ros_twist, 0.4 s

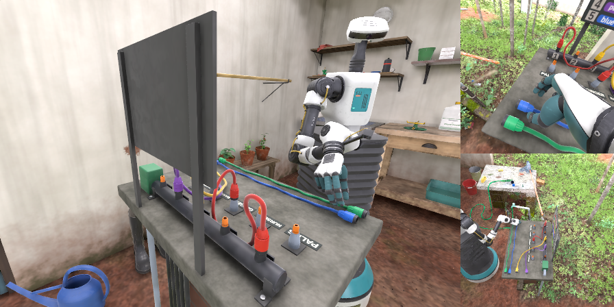R 509 -351 61, 38 19 -91, 58 -81 7, 45, tips 15 17 124, 24 77 126, 7 77 125, -10 40 66, -21 39 60. Base. Camera 1010 -754 358, -95 13 -29, 13 99 2

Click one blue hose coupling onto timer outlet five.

twist: {linear: {x: 0.019, y: 0.010, z: -0.055}, angular: {x: 0.04, y: 0.00, z: -0.01}}
gripper: {position: 0.036}
thumb: {thumb_x: 0.001, thumb_y: 0.021, thumb_z: -0.003}
index: {index_x: -0.001, index_y: -0.012, index_z: -0.002}
middle: {middle_x: 0.000, middle_y: -0.011, middle_z: -0.002}
ring: {ring_x: 0.000, ring_y: 0.000, ring_z: 0.000}
little: {little_x: 0.000, little_y: 0.000, little_z: 0.000}
cmd_vel: {linear: {x: 0.000, y: 0.000}, angular: {z: 0.000}}
